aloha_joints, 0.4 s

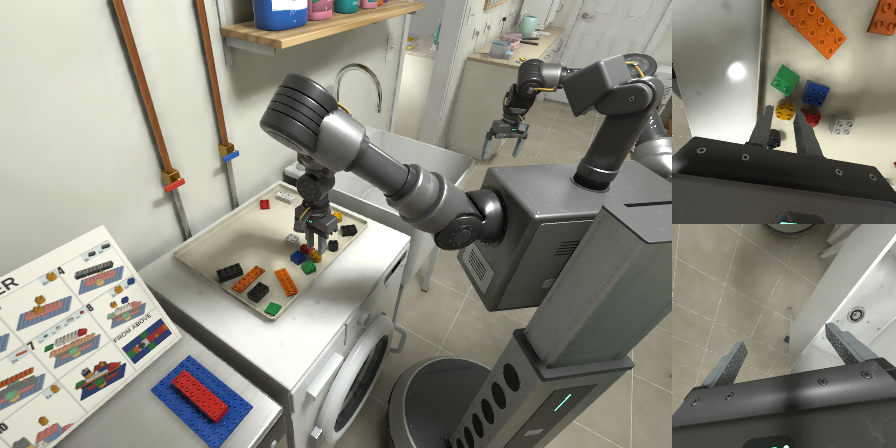R joints 120 16 -117 86 -75 30 157, 576 -173 142, 0 0 -100, 0 100 0, 110. L joints 2 128 -32 136 -44 9 81, 256 524 59, -1 0 -100, 73 69 0, 30. Torso joints 648. Base. Camera -460 599 733, 76 -14 -63, -15 -99 3
[0.030, 2.239, -0.553, 2.373, -0.773, 0.155, 1.418, 0.27, 2.095, 0.285, -2.042, 1.495, -1.301, 0.522, 2.732, 1.00, 0.648, 0.000, 0.000, 0.000]

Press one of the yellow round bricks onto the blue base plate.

[-0.001, 2.218, -0.535, 2.369, -0.763, 0.130, 1.410, 0.27, 2.093, 0.286, -2.043, 1.494, -1.300, 0.522, 2.730, 1.00, 0.648, 0.000, 0.000, 0.000]
